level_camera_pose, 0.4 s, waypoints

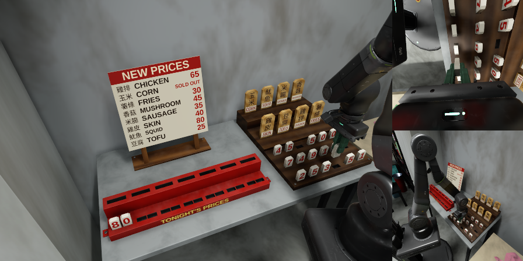R 449 598 649, 0 100 0, -33 0 94, 11. Base. Camera 685, -3 61 79, 100 5 0
R612650412500600500467500594011 B500500500

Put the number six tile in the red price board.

R573648401500600500467500594000
